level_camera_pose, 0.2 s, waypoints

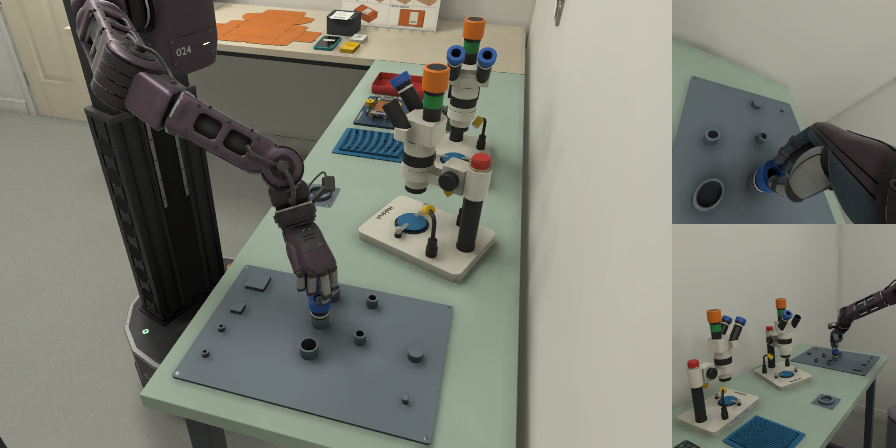R -24 578 619, -1 100 2, 49 2 -87, 13, tips 13 27 104, 20 52 106, 5 52 106, -8 34 56, -18 33 50. Base. Camera 651, 0 59 81, 100 0 0
R494645405499600502549502413013t500500500i500500500m500500500r500500500l500500500 B500500500

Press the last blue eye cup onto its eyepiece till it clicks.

R494646405r499500500
